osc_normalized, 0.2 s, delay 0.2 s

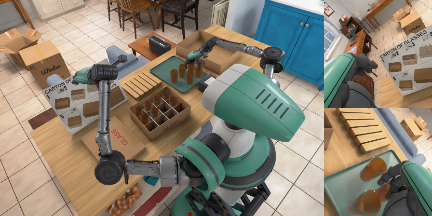R 563 -361 152, -1 1 -100, 87 49 -1, 45, tips 15 6 124, 15 87 126, 7 43 74, -10 41 66, -22 39 59. L 526 308 455, 27 4 -96, -95 -17 -27, 96, tips 15 12 123, 21 -106 124, 4 -106 125, -13 -107 122, -28 -104 102. Base. Camera -150 498 1029, 51 -41 -75, -67 -74 -5

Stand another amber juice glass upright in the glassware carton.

[0.007, -0.014, 0.004, 0.000, 0.000, 0.000, 0.07, 0.000, 0.000, 0.000, 0.000, 0.000, 0.000, 0.000, 0.000, 0.000, 0.000, 0.000, 0.000, 0.000, 0.000, 0.000, 0.000, 0.000, 0.000, 0.000, 0.000, 0.000, -1.00, 0.000, 0.000, 0.000, 0.000, 0.000, 0.000, 0.000, 0.000, 0.000, 0.000, 0.000, 0.000, 0.000, 0.000, 0.000, 0.000, 0.000, 0.000]
